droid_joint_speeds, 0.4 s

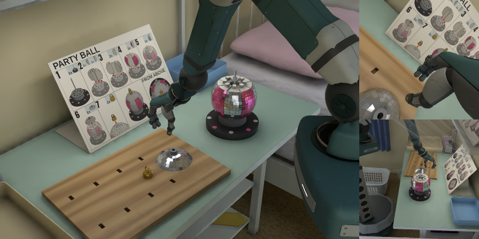R joints 43 47 113 -17 0, 469 -357 89, 0 0 -100, 74 -68 0, 41, tips 15 19 124, 24 75 125, 7 75 125. Torso joints 691. Base. Camera 351 734 833, 5 -84 -55, -100 -5 -1

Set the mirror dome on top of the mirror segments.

[-0.02, -0.05, 0.15, -0.09, -0.01, 0.57, 0.000, 0.000, 0.000, 0.000, 0.000, 0.000, 0.000, 0.000, 0.000, 0.000, 0.000, 0.000, 0.000]
